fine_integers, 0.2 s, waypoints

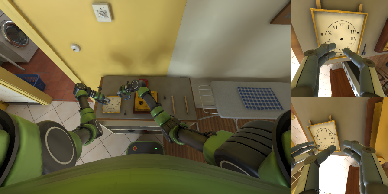R 504 179 150, 3 29 -96, -9 -95 -29, 18, tips 0 -18 145, 12 17 146, -12 17 146. L 483 331 90, -1 -27 -96, -9 -96 27, 18, tips 0 18 145, 12 -17 147, -12 -17 147. Base. Head 0 63. Camera 97 2 953, 45 0 -89, 0 -100 0
50430,17901,15044,-28477,1380,-167,1811,0,-1800,14537,1152,1709,14634,-1151,1733,14634,48259,33055,8983,28627,-1246,-6,1774,0,1806,14525,1151,-1669,14666,-1151,-1686,14659,0,0,0,8,10988

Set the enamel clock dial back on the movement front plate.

49234,22208,9646,-27971,91,2,1758,0,-1791,14540,1151,1723,14630,-1152,1746,14630,49091,38232,6663,27936,-81,-72,1792,0,1827,14532,1151,-1692,14675,-1151,-1709,14724,8,17,3,16,10986
